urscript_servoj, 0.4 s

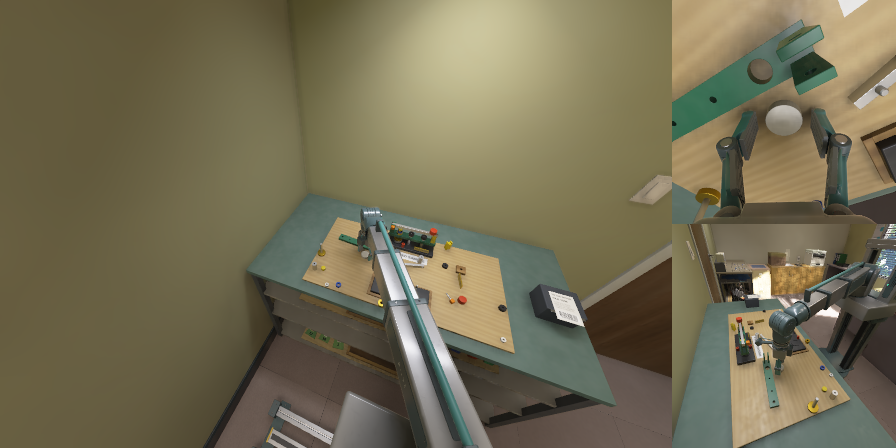R joints -26 84 159 111 0 -84 58, 701 320 31, 0 0 -100, -52 -85 0, 57. Torso joints 629. Base. Camera 32 201 844, 68 27 -69, 37 -93 0
servoj([-0.4585, 1.4608, 0.159, 0.111, -0.0028, -1.4634, 1.0097])
rq_move(104)
set_torso([0.629])
set_base([0.000, 0.000, 0.0000])

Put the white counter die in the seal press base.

rq_move(224)
